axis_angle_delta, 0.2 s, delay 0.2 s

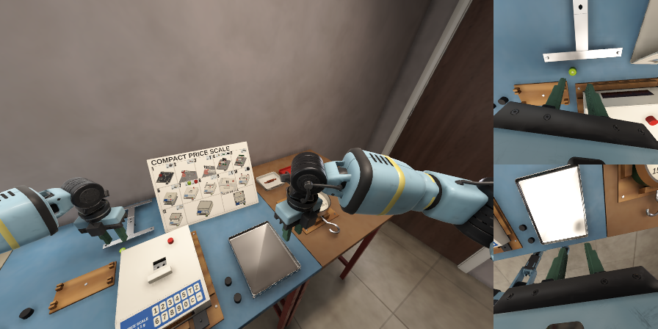R 408 -116 185, 1 0 -100, 51 -86 0, 33. L 436 455 85, -1 -1 -100, 22 -98 1, 38. Base. Camera 117 3 602, 84 3 -55, 3 -100 0

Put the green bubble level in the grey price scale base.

right position: 0.0 0.0 0.0; gripper: 3.3
left position: -0.1 0.9 -4.4; rotation: 0.10 0.02 0.99 3.0
base: 0.0 0.0 0.0
